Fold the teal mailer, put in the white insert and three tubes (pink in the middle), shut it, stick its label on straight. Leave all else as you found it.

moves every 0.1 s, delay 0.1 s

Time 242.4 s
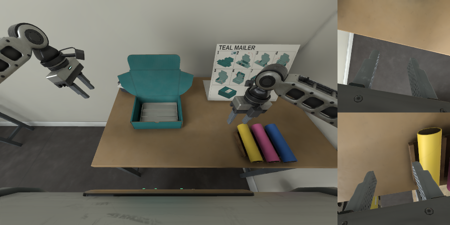C555 R579608309500599487600500501056e622551256 L415589336521598500499500400044e381547269 E500555

R532505493497500500500
R520507495498500500500
R509505498
hold
R500500500
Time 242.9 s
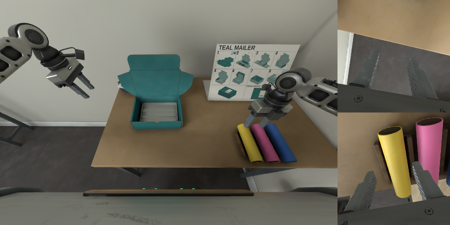C555 R591610306500598483600500501056e625547252 L415589336521598500499500400044e381547268 E500555

hold
R500503499
R502519497500502500500
R503535495500503500500
R502534495
R501525496
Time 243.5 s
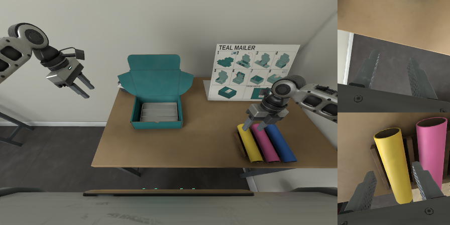C555 R592620304500598482600500498056e624550251 L415589336521598500499500400044e381547269 E500555

R500520496e499503501
R499518497
R500511498
R500504499
hold
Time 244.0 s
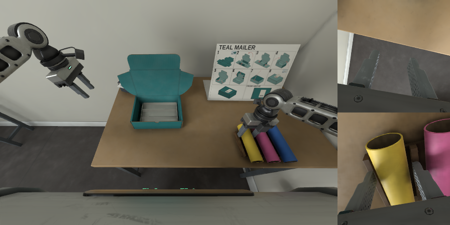C555 R592628303499598483600500498056e624552251 L415589336521598500499500400044e381547269 E500555

R500500500500500500483
hold
R500500500
hold
R500500500500500500493
R500500500500500500504
R500498500
R500490500
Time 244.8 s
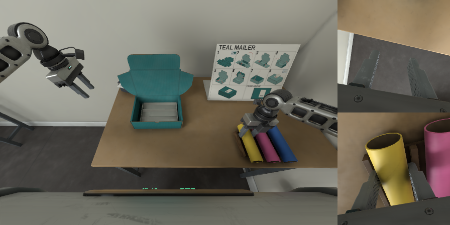C555 R592628303499598483600500498044e624552251 L415589336521598500499500400044e381547269 E500555

R500480500
R496467500
R493461500
R495473500
hold
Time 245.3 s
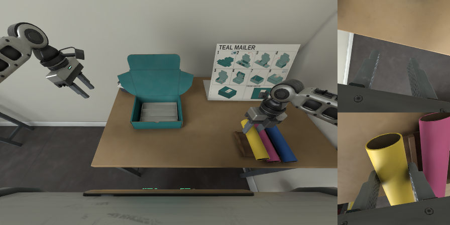C555 R590614303500599483600500498044e625546250 L415589336521598500499500400044e381547269 E500555

hold
hold
R476498510503488497500
R452495519507476495500
R441494524509471494500
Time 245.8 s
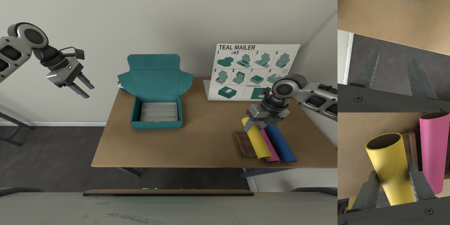C555 R583613306504599486599498510044e621552257 L414589336521598500499500400044e381547269 E500555

R442494524509470494500
R442494524509470495500
R442494524509471495500e463514541
R441494524509471495500e461509540
R441494524509471494500e458506538
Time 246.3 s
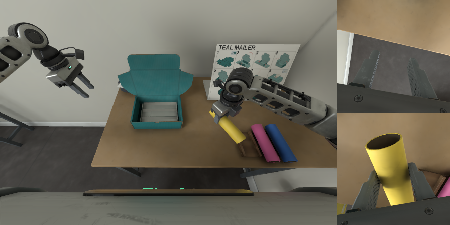C555 R552609318516598509579482559044e603563279 L415589336521598500499500400044e381548269 E500555

R441494523509471494500
R441493524509470495500
R440493524509470495500
R440493523509471495500
R440495522508474495500
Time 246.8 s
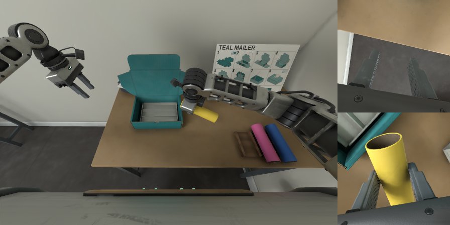C555 R520606331515593534534463586044e579562295 L415589336521598500499500400044e381547269 E500555

R441497521507478496500
R443500520505484498500
R445503518503490499500
R447506517501495500500
R451510515
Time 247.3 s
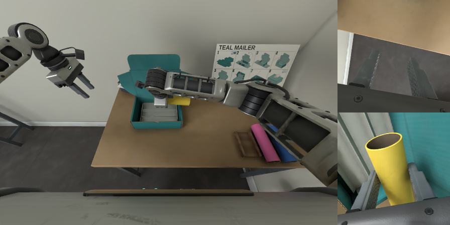C555 R489606342508588546504453588044e552559301 L415589336521598500499500400044e381547269 E500555

R470517511e466499497
R490524507
R501527506
R501527504
R500521503
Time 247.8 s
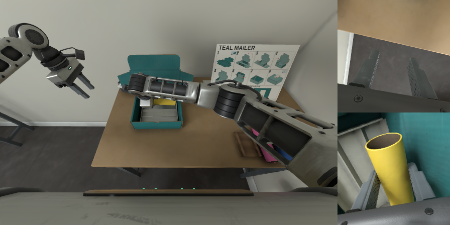C555 R479616347508588546504453588044e542562298 L414589336521598500499500400044e381548268 E500555

R500517502
R501515502
R501514502500500500510
R500508501500500500507
hold
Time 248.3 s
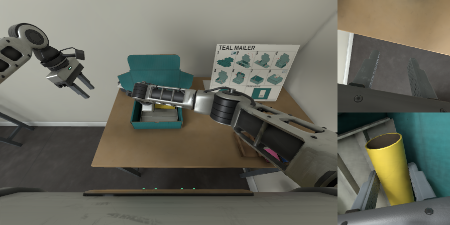C555 R479625348508588546504453588054e541565296 L415589336521598500499500400044e381548268 E500555

hold
hold
hold
R499485492
R499470484
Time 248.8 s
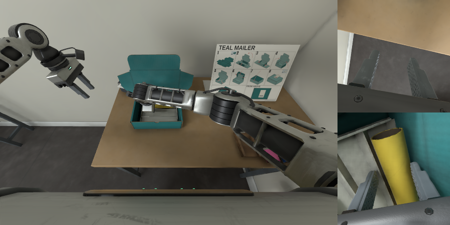C555 R478623347507588546504454588051e542564297 L415589336521598500499500400044e381548268 E500555

R508463480500502500500
R520466479499505500506e524491508
R534474481497509501500
R546484483496513502500
R556494485495517503500
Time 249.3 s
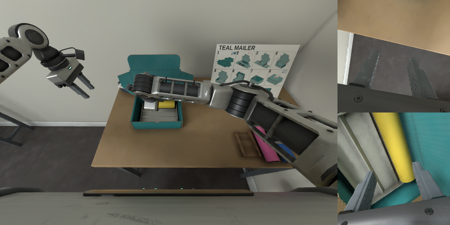C555 R491607336511590542515456589057e556562300 L415589336521598500499500400044e381548268 E500555

R562500486494519504500
R565502487494519504500
R565502486494519503500
R564502486493520503500e551500480
R563501486494520503500
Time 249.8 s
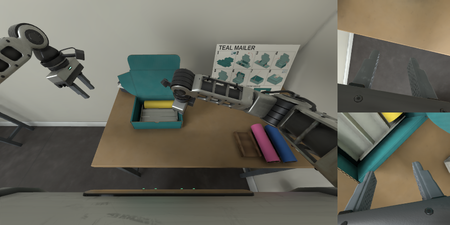C555 R525607329516595528548468582057e584565291 L415589336521598500499500400044e381548268 E500555

R563501486494519503500
R563501486494519503500
R563501486494519504500
R562500486494519504500
R561500486494519503500
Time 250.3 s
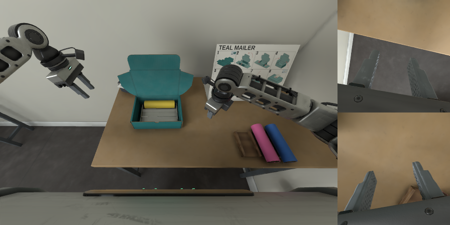C555 R558607322516598512576480562057e609560274 L415589336521598500499500400044e381548268 E500555

R561500486494519503500
R561501487494519503500
R561500487494519504500
R561500486494519504500
R561500486495519503500
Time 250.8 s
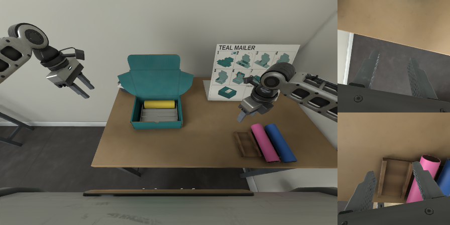C555 R591608314510599496594492533057e623548255 L415589336521598500499500400044e381547268 E500555

R561500487495519503500
R559500487494518503500
R554501488495517503500
R546502490496515503500
R533505492497510502500
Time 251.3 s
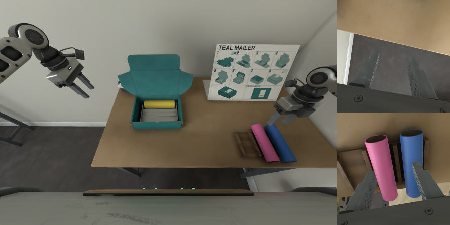C555 R621608308501599485600499501057e628540245 L415589336521598500499500400044e381547269 E500555

R520507494498506501500
R509505497
hold
hold
hold
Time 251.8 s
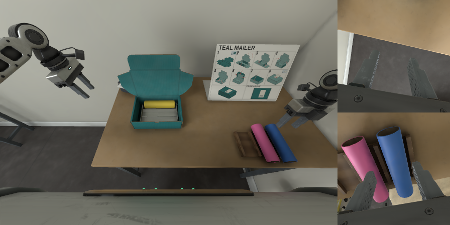C555 R626610306499599483600500496057e628539245 L415589336521598500499500400044e381547268 E500555

R500510498
R501519496500499500500
R501523495500498500500
R501522496
R501522496
